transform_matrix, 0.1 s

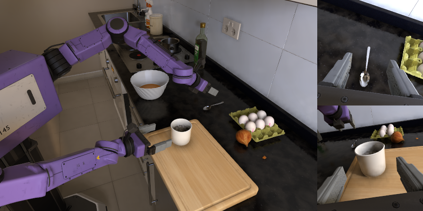R 540 210 107, 52 84 -17, 85 -53 0, 94. L 635 568 123, 43 66 -61, 83 -55 0, 66. Camera 787 -324 671, -34 73 -59, 91 41 -2
right matrix: 0.092 0.849 0.520 0.540 0.147 -0.528 0.836 0.210 0.985 0.000 -0.174 0.107; gripper: 0.094
left matrix: 0.339 0.835 0.434 0.635 0.512 -0.551 0.659 0.568 0.789 -0.002 -0.614 0.123; gripper: 0.066

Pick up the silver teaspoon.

right matrix: 0.092 0.849 0.521 0.540 0.148 -0.529 0.836 0.211 0.985 0.001 -0.174 0.107
left matrix: 0.340 0.834 0.434 0.637 0.513 -0.551 0.658 0.572 0.788 -0.001 -0.615 0.119; gripper: 0.028
